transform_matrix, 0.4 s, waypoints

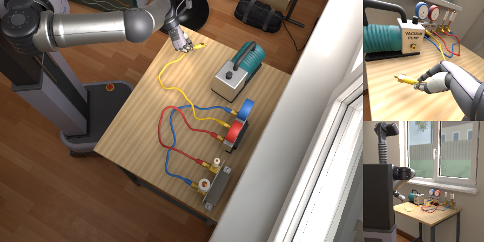R 516 -10 62, 53 8 -85, -4 -99 -11, 0, tips 13 28 106, 14 45 106, 5 38 53, -8 36 47. Base. Camera 441 -689 1101, 1 35 -94, 100 -9 -2
matrix: 0.848 -0.035 0.528 0.516 -0.089 -0.993 0.077 -0.010 0.522 -0.113 -0.846 0.062; gripper: 0.000; thumb: 0.013 0.028 0.106; index: 0.014 0.045 0.106; middle: 0.005 0.038 0.053; ring: -0.008 0.036 0.047
base: 0.000 0.000 0.000

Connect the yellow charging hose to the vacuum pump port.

matrix: 0.694 -0.490 0.528 0.524 -0.482 -0.860 -0.165 -0.053 0.535 -0.140 -0.833 0.062; gripper: 0.001; thumb: 0.014 0.047 0.100; index: 0.017 0.029 0.100; middle: 0.005 0.037 0.053
